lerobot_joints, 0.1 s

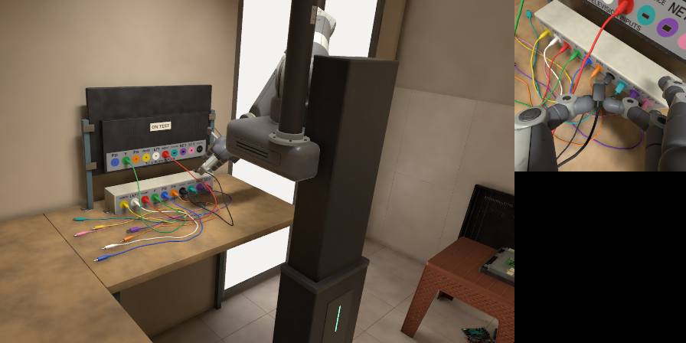R joints 56 64 31 121 -44 -20 64, 580 -70 156, 56 37 -74, 58 -81 4, 12, tips 0 -21 159, 30 95 176, 0 14 161, -30 95 176. Torso joints 981. Base. Camera -623 775 675, 69 -65 -33, -66 -74 8
{"j1.pos": 55.9, "j2.pos": 63.6, "j3.pos": 31.3, "j4.pos": 121.0, "j5.pos": -43.7, "j6.pos": -20.3, "j7.pos": 63.7, "grip.pos": 8, "thumb_x.pos": 0.0, "thumb_y.pos": -20.8, "thumb_z.pos": 158.9, "index_x.pos": 30.3, "index_y.pos": 94.9, "index_z.pos": 175.9, "middle_x.pos": 0.0, "middle_y.pos": 14.1, "middle_z.pos": 160.9, "ring_x.pos": -30.3, "ring_y.pos": 94.6, "ring_z.pos": 175.9, "t1.pos": 981.5, "forward.pos": 0.0, "left.pos": 0.0, "turn_left.pos": 0.0}

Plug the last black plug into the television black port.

{"j1.pos": 53.8, "j2.pos": 64.8, "j3.pos": 29.5, "j4.pos": 116.4, "j5.pos": -36.2, "j6.pos": -21.8, "j7.pos": 65.1, "grip.pos": 0, "thumb_x.pos": 0.0, "thumb_y.pos": -0.8, "thumb_z.pos": 146.4, "index_x.pos": 30.3, "index_y.pos": 95.6, "index_z.pos": 175.9, "middle_x.pos": 0.0, "middle_y.pos": -15.4, "middle_z.pos": 140.3, "ring_x.pos": -30.3, "ring_y.pos": 95.0, "ring_z.pos": 175.9, "t1.pos": 981.5, "forward.pos": 0.1, "left.pos": 0.0, "turn_left.pos": 0.0}
